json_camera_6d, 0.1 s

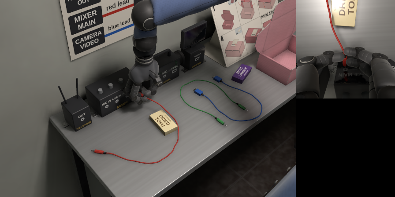R -17 -2 1268, -3 71 71, -84 37 -40, 0, tips 0 -15 158, 15 4 160, -15 12 161. Base. Camera 903, 0 -73 -68
{"arm": {"position": [-0.017, -0.002, 1.268], "rotation": [0.538, 0.607, -0.585, -0.842, 0.366, -0.396], "gripper": 0.000, "thumb": [0.000, -0.015, 0.158], "index": [0.015, 0.004, 0.160], "middle": [-0.015, 0.012, 0.161]}, "base": [0.000, 0.000, 0.000]}

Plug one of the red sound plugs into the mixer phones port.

{"arm": {"position": [-0.014, 0.000, 1.266], "rotation": [0.538, 0.606, -0.585, -0.842, 0.365, -0.396], "gripper": 0.000, "thumb": [0.000, -0.006, 0.153], "index": [0.015, -0.003, 0.156], "middle": [-0.015, 0.003, 0.156]}, "base": [0.000, 0.000, 0.000]}
